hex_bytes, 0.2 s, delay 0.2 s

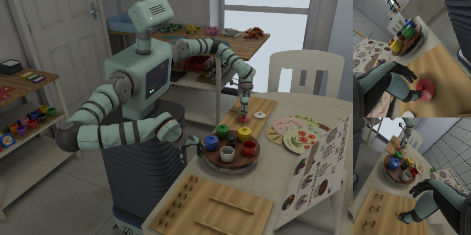R 4 696 837, 0 100 0, 86 0 51, 52, tips 13 7 105, 20 72 105, 5 72 105. L 287 830 1333, 0 100 0, 12 0 99, 28, tips 13 -19 104, 20 -60 106, 6 -60 105. Base. Camera 1637, -4 53 85, 100 7 0

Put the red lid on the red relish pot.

8008008008008008005BA8008008008008008008008008008087FB845800800800A4E800800800800800800800800800800800800
